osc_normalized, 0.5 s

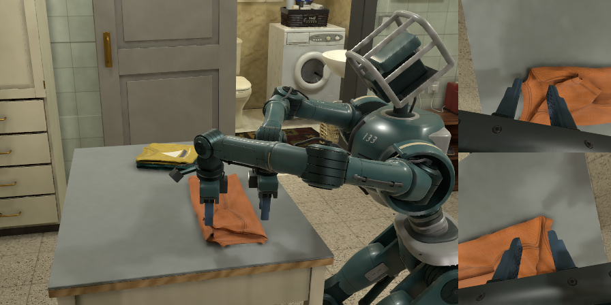R 401 137 89, 1 -13 -99, -3 99 -13, 39. L 545 168 88, 2 -13 -99, 4 -99 13, 37. Base. Camera 504 1326 709, -1 -93 -36, -100 0 1

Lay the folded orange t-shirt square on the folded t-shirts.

[0.017, 0.037, -0.104, -0.026, 0.027, 0.215, 0.29, -0.032, 0.000, -0.093, -0.026, 0.031, 0.208, 0.33, 0.000, 0.000, 0.000]
